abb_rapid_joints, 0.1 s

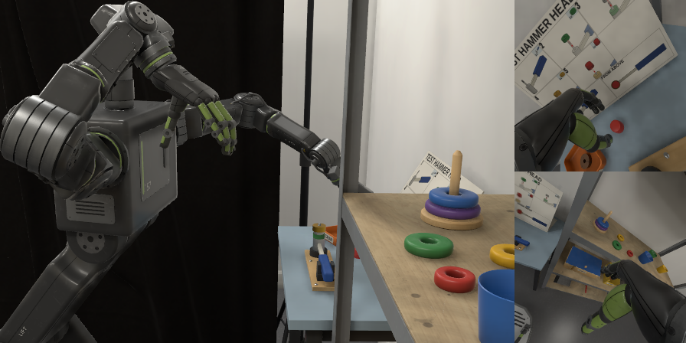R joints 133 63 -66 133 -67 109 -105, 271 -220 424, 0 0 -100, 100 -1 0, 96, tips 15 -12 123, 21 106 124, 4 106 125, -13 107 122, -28 104 102. L joints 95 67 -111 100 -123 50 -121, 533 375 91, -1 0 -100, -98 -19 1, 49, tips 14 -15 125, 24 -78 125, 7 -79 126, -10 -40 66, -21 -39 58. Torso joints 408. Base. Camera 591 -1173 636, -21 94 -25, 98 22 1
T_ROB_R: MoveAbsJ [132.9,63.0,-66.0,132.7,-67.4,109.4,-105.3], vmax, fine, tool0;
T_ROB_R: g_MoveTo 96.0;
T_ROB_R: Set_thumb [15.0,-12.1,123.1];
T_ROB_R: Set_index [21.1,105.7,124.2];
T_ROB_R: Set_middle [4.0,106.3,125.3];
T_ROB_R: Set_ring [-12.5,106.7,121.6];
T_ROB_R: Set_little [-28.2,104.4,102.2];
T_ROB_L: MoveAbsJ [95.4,67.3,-111.4,100.0,-123.0,49.6,-120.8], vmax, fine, tool0;
T_ROB_L: g_MoveTo 49.1;
T_ROB_L: Set_thumb [14.5,-14.7,124.6];
T_ROB_L: Set_index [23.8,-78.5,125.4];
T_ROB_L: Set_middle [6.8,-79.0,125.6];
T_ROB_L: Set_ring [-10.0,-40.1,65.7];
T_ROB_L: Set_little [-21.2,-39.0,58.4];
Set_torso [407.8];
Set_base [0.0,0.0,0.0];

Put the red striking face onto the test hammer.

T_ROB_R: MoveAbsJ [133.0,63.0,-66.0,132.7,-67.2,109.4,-105.3], vmax, fine, tool0;
T_ROB_R: Set_thumb [14.9,-12.0,123.1];
T_ROB_R: Set_ring [-12.6,106.7,121.6];
T_ROB_L: MoveAbsJ [91.3,65.7,-113.1,97.5,-127.8,44.7,-117.2], vmax, fine, tool0;
T_ROB_L: g_MoveTo 49.5;
T_ROB_L: Set_thumb [14.6,-14.3,124.7];
T_ROB_L: Set_middle [6.9,-79.2,125.5];
T_ROB_L: Set_ring [-10.1,-40.2,65.2];
T_ROB_L: Set_little [-21.6,-39.0,59.9];
Set_base [-0.1,0.1,0.0];
